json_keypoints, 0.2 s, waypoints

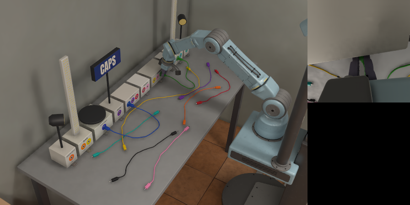R 722 -65 48, 24 1 -97, 0 -100 -1, 10. Base. Camera -167 1444 1286, 41 -65 -64, -84 -54 1
{"arm": {"points": [693.8, -65.4, 164.5, 722.1, -49.3, 48.0, 722.1, -79.8, 47.8]}, "base": [0.0, 0.0, 0.000]}

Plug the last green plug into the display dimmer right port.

{"arm": {"points": [693.9, -65.4, 164.5, 722.1, -41.7, 48.0, 722.2, -87.2, 47.7]}, "base": [0.1, -0.1, 0.000]}
